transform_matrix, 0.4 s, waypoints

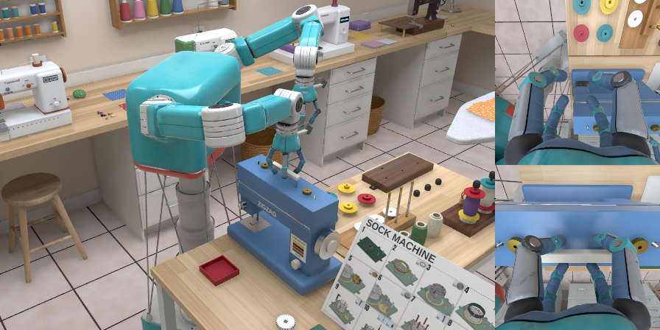R 381 -156 314, 1 0 -100, 20 -98 0, 43, tips 0 -28 123, 28 0 123, 0 28 123, -28 0 123. L 367 106 362, 0 0 -100, 98 19 1, 41, tips 0 27 123, 28 0 124, 0 -27 123, -28 0 123. Base. Camera 702 -1425 1058, -29 83 -49, 95 33 0
right matrix: 0.979 0.204 0.005 0.381 0.204 -0.979 0.003 -0.156 0.006 -0.002 -1.000 0.314; gripper: 0.043; thumb: 0.000 -0.028 0.123; index: 0.028 0.000 0.123; middle: 0.000 0.028 0.123; ring: -0.028 0.000 0.123
left matrix: -0.194 0.981 0.005 0.367 0.981 0.194 0.003 0.106 0.002 0.006 -1.000 0.362; gripper: 0.041; thumb: 0.000 0.027 0.123; index: 0.028 0.000 0.124; middle: 0.000 -0.027 0.123; ring: -0.028 0.000 0.123
base: 0.000 0.000 0.000

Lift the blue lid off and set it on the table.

right matrix: 0.979 0.203 0.006 0.381 0.203 -0.979 0.003 -0.157 0.006 -0.002 -1.000 0.314; gripper: 0.033; thumb: 0.000 -0.022 0.123; index: 0.023 0.000 0.123; middle: 0.000 0.024 0.123; ring: -0.023 0.000 0.123
left matrix: -0.194 0.981 0.005 0.367 0.981 0.194 0.003 0.107 0.002 0.005 -1.000 0.362; thumb: 0.000 0.028 0.123
